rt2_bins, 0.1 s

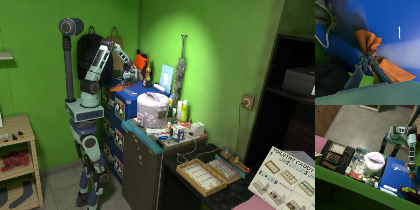R 486 364 193, 2 44 -90, 0 -90 -44, 3. Base. Camera -536 -1660 920, 55 75 -38, 82 -56 8

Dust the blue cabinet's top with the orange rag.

0 128 108 128 117 127 129 251 128 128 128
